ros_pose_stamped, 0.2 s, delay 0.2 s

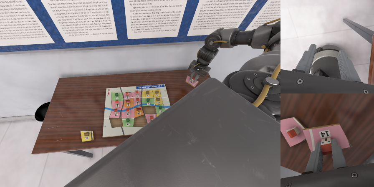R 304 -636 859, 0 -1 -100, 98 21 0, 18. L 395 503 879, 0 0 -100, 60 -80 0, 44. Base. Head -37 57. Camera 106 -42 1472, 43 -32 -84, -60 -80 0
right_pose: {position: {x: 0.3040, y: -0.6363, z: 0.8588}, orientation: {x: 0.630, y: 0.777, z: -0.003, w: 0.002}}
right_gripper: {position: 0.0175}
left_pose: {position: {x: 0.3955, y: 0.5029, z: 0.8790}, orientation: {x: 0.950, y: 0.314, z: -0.001, w: 0.002}}
left_gripper: {position: 0.0443}
base: {forward: 0.0000, left: 0.0000, turn_left: 0.000}
head: {pan: -0.640, tilt: 0.999}

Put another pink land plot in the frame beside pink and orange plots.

right_pose: {position: {x: 0.3138, y: -0.5166, z: 0.8581}, orientation: {x: 0.518, y: 0.855, z: -0.003, w: 0.001}}
right_gripper: {position: 0.0124}
left_pose: {position: {x: 0.3954, y: 0.5030, z: 0.8790}, orientation: {x: 0.950, y: 0.314, z: -0.001, w: 0.002}}
head: {pan: -0.639, tilt: 0.999}
